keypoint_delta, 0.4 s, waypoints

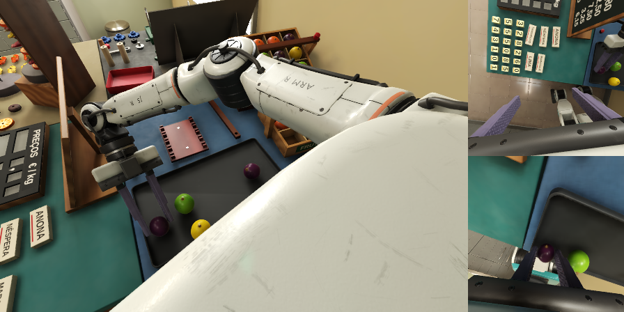R -174 483 183, 38 69 -61, 77 13 62, 44. L -381 235 -23, 0 100 0, 74 0 67, 128. Base. Head -42 52. Camera 515, 0 79 62, 100 0 0

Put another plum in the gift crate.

R507464500495523523484521522 E501500
